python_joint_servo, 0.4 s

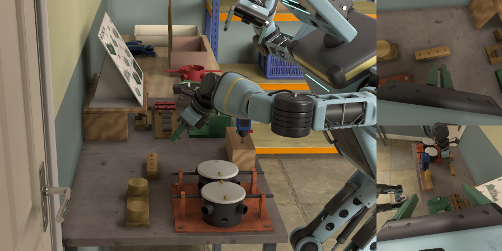R joints 65 80 23 134 -55 86 -24, 324 -281 1171, 45 62 -64, 89 -24 40, 110. L joints 125 21 -95 95 -112 61 49, 607 -8 934, 49 -31 -81, -54 -84 -1, 8. Torso joints 364. Camera 950 1637 1630, -21 -91 -37, -98 22 2
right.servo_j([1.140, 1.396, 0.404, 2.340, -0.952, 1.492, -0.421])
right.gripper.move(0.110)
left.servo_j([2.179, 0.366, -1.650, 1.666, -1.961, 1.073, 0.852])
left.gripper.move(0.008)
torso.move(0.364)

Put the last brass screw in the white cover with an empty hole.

right.servo_j([1.135, 1.390, 0.406, 2.343, -0.958, 1.496, -0.418])
left.servo_j([2.236, 0.587, -1.652, 2.004, -1.980, 1.161, 1.023])
left.gripper.move(0.000)
torso.move(0.365)
